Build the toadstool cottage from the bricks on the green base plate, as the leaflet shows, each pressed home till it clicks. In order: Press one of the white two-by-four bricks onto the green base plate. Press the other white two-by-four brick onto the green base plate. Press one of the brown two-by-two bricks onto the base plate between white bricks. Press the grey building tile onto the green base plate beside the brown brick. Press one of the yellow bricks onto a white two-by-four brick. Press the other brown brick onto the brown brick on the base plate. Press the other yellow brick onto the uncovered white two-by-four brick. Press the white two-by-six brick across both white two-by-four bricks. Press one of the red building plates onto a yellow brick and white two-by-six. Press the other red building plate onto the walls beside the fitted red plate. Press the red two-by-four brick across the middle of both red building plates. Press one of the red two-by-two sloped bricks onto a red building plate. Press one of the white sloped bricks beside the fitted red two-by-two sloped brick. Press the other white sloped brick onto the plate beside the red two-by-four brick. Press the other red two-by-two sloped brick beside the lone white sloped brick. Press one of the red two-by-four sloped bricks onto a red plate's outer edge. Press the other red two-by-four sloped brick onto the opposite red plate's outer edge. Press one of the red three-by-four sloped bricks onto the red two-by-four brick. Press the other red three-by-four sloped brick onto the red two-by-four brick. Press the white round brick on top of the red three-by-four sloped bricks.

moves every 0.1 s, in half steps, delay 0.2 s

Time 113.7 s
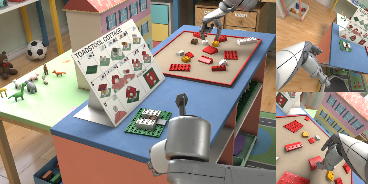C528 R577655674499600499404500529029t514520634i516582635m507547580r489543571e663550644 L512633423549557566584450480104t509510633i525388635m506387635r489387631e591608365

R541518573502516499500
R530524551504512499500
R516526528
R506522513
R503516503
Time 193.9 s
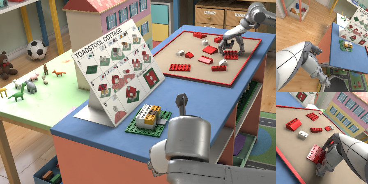C528 R598673657499600495402500520037t513513627i516584626m507547577r489544568e700645621 L512633423549557566584450480104t509510633i525388635m506387635r489387631e591608365

R497464499
R482452489500498500500t500506499i500495498m500500499r500500499
R460446475498496501500e465482546
R426452455498488501500e438488561
R401464438498480501500e415492573
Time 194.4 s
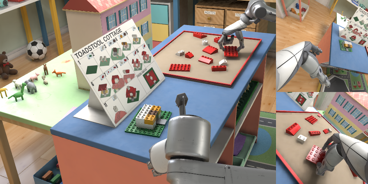C528 R597665656499600495402500519034t513515627i517583626m507547574r489545566e700642625 L512633423549557566584450480104t509510633i525388635m506387635r489387631e591608365

R389480428498474501500
R389492421496472501500
R392498416496470501500
R396500411496468501500
R400502405496466501500
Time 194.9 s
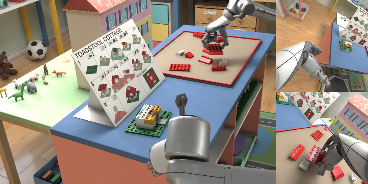C528 R572657640501600493400501502034t513515627i516583625m507547574r489545565e680640641 L512633423549557566584450480104t509510633i525388635m506387635r489387631e591608365

R407502400497466503500
R415502393497466503500t500506498e372494526
R422502387496464501500e367496518
R427502383494464502500e363496506
R430502380494462500500e361500496
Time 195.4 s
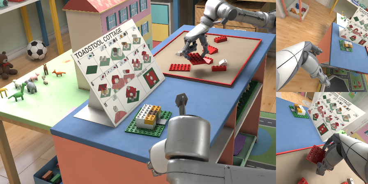C528 R547657614503600492404501473034t513515627i516583625m507547574r489545565e649636653 L512633423549557566584450480104t509510633i525388635m506387635r489387631e591608365

R436502378494462500500e356508481
R438502378496464501500e356516466
R441502374496464501500e354524450
R440502372494464500500
R438502373494464500500
